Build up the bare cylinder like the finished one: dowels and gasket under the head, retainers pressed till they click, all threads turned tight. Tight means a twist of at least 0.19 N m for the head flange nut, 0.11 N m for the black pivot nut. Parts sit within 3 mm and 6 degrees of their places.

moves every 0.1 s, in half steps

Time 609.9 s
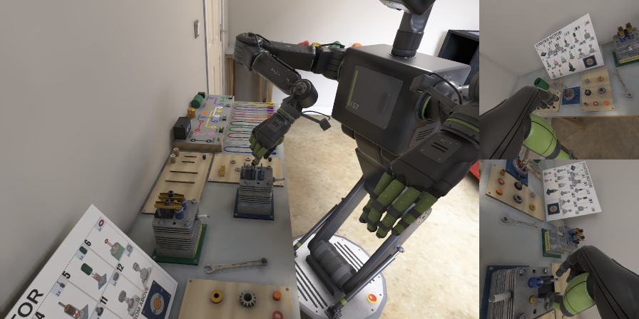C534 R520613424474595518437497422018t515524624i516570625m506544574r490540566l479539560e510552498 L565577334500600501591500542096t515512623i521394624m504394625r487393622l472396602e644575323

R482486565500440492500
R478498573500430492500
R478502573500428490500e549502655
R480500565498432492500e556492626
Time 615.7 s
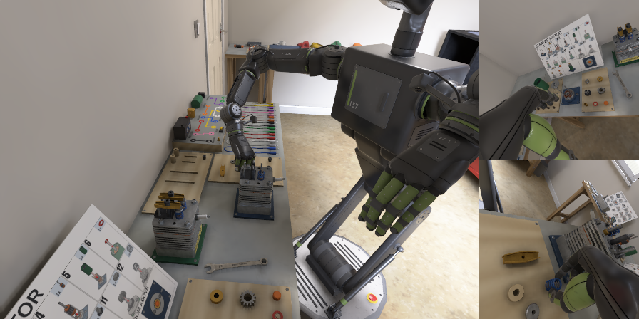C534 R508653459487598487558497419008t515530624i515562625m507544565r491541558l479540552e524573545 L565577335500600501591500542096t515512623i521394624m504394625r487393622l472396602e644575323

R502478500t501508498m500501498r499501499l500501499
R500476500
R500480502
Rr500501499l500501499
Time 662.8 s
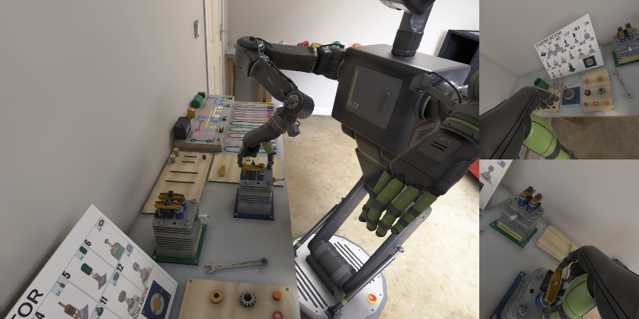C534 R515619422498600498400498508053t515500624i515594626m506544573r490540565l479539559e510554489 L565577334500600501591500542096t515512623i521394624m504394625r487393622l472396602e643575323

Rl500500501
Ri500499500r500500501
Ri500494501
R502494504
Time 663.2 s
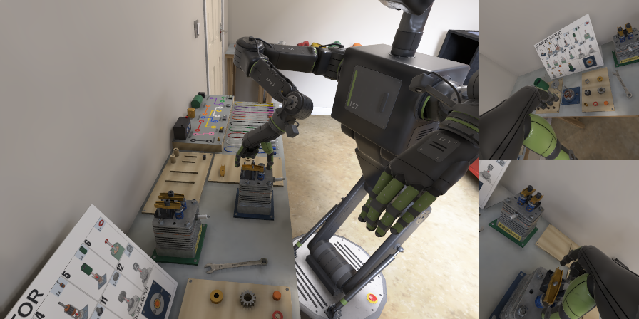C534 R515620422498600498400498508054t515501624i515595625m506543574r490540566l479539559e510554489 L565577334500600501591500542096t515512623i521394624m504394625r487393622l472396602e644575323

R502482504i500496501
R500468504
R498458508500494500500
R495462516500486500500
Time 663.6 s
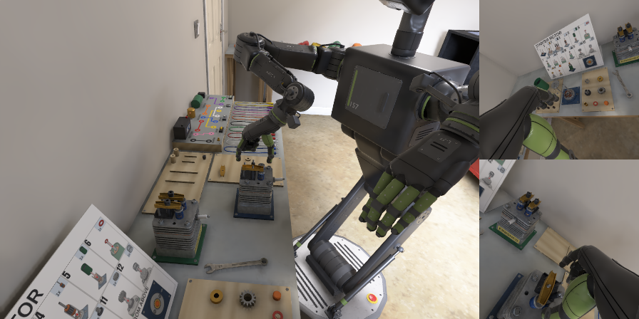C534 R515613423498600498400498505052t515501624i515593626m506543574r490540566l479539559e510551491 L565577334500600501591500542096t515512623i521394624m504394625r487393622l472396602e644575323

R481492535500466498500e498490570
R470526555500446498500e500508612
R464544569500436500500e508524636
R464548569500434500500e521528641
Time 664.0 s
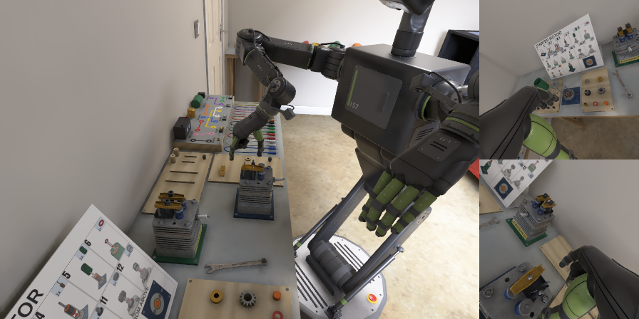C534 R508619434499600498406498465052t515501624i515593626m506543574r490540566l479539559e511552513 L565577335500600501591500542096t515512623i521394624m504394625r487393622l472396602e644575323

R464548569500432500500e534526637
R464548567500430498500
R464546565502432498500
R466546563500436500500
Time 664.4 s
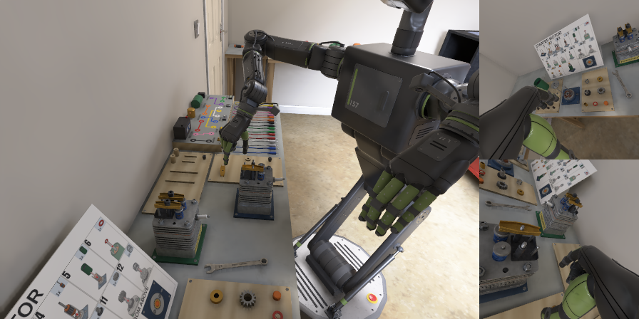C534 R500629449500600500435500424052t515501624i515593626m506543574r490540566l479539559e519557539 L565577335500600501591500542096t515512623i521394624m504394625r487393622l472396602e645575323

R472536553498446500500e529494545
R475528543500456500500e515484518
R477524537500462502500
R479522535500462502500e508510514
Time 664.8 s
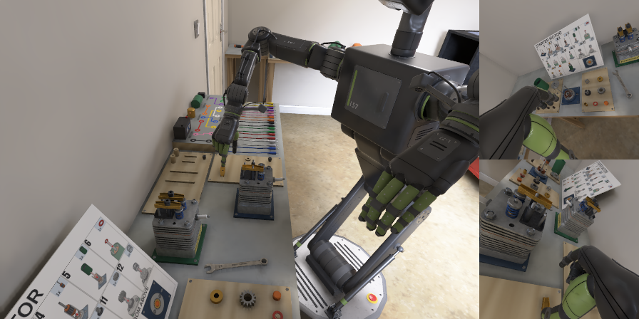C534 R494636458500600500463500407052t515501624i515593626m506543574r490540566l479539559e524555546 L565577334500600501591500542096t515512623i521394624m504394625r487393622l472396602e644575323

R481524537500462500500e506528512
R481526537500462500500e504538510
R481526537500460500500e504542510
R485534532500464500500e502540500
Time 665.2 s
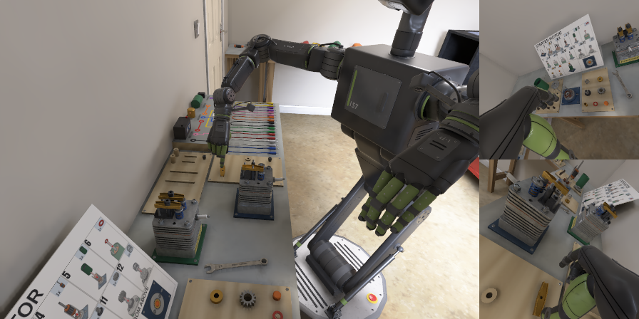C534 R489642466500600500491500400052t515501624i515593626m506543574r490540566l479539559e525562548 L565577335500600501591500542096t515512623i521394624m504394625r487393622l472396602e644575323

R489544526500472500500
R492540514500484502500
R498534506
R502518502
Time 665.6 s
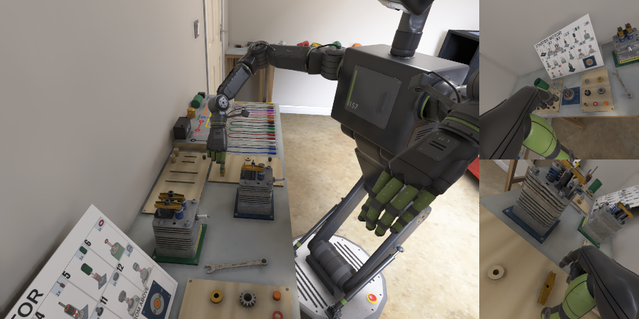C534 R488651469500600500500500400052t515501624i515593626m506543574r490540566l479539559e524568547 L565577335500600501591500542096t515512623i521394624m504394625r487393622l472396602e644575323

hold
R502498500
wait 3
R502498500
hold
R502498500
hold
hold
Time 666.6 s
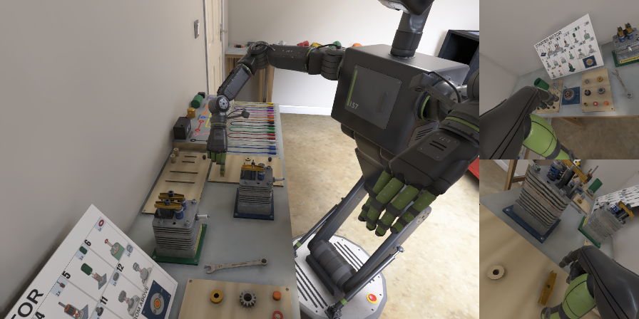C534 R488651468500600500500500400052t515501624i515593626m506543574r490540566l479539559e524569547 L565577335500600501591500542096t515512623i521394624m504394625r487393622l472396602e644575323

R502506500
R502516500
R502518502
R502516502
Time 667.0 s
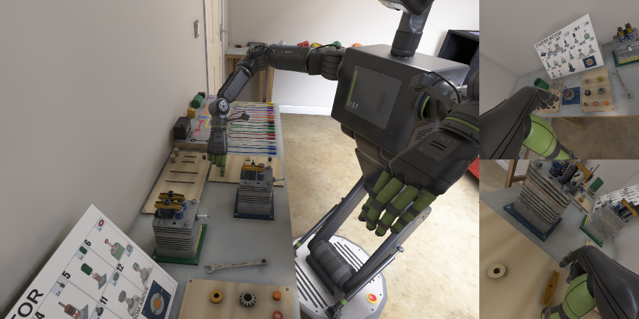C534 R488654468500600500500500400052t515501624i515593626m506543574r490540566l479539559e524570546 L565577335500600501591500542096t515512623i521394624m504394625r487393622l472396602e644575323

R502516502
R502514500
R502508500
hold
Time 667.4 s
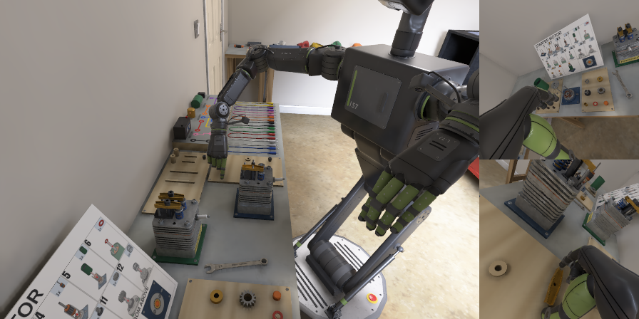C534 R488658468500600500500500400052t515501624i515593626m506543574r490540566l479539559e524572545 L565577335500600501591500542096t515512623i521394624m504394625r487393622l472396602e644575323

hold
hold
Rt500507501i500497500
hold
Ri500497499
